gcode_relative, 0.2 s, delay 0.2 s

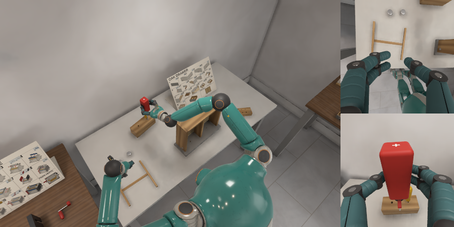R 709 21 341, 96 14 -24, 14 -99 1, 35, tips 0 -25 144, 12 27 146, -12 27 147. L 417 332 337, 28 -22 -94, 4 -97 24, 25, tips 0 22 146, 12 -20 147, -12 -20 147. Base. Camera -79 403 1403, 48 -35 -80, -61 -80 -2

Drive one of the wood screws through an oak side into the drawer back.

T1 G91 G1 X6.3 Y-20.5 Z17.4 A1.9 B2.1 C0.1 S20.0
T2 G91 G1 X0.0 Y0.0 Z0.0 A0.0 B0.0 C0.0 S24.7
